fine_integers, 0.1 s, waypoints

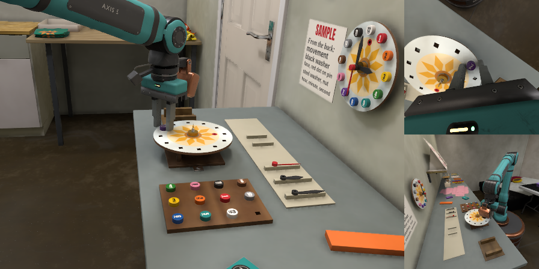R 468 296 65, -1 0 -100, -62 79 0, 30. Base. Camera 288 -531 414, 30 86 -41, 95 -31 5
46829,29623,6491,10235,-29603,12,3022,0,0,0

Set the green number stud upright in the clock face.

46899,29550,6768,10361,-29691,-13,3022,-5,11,-1
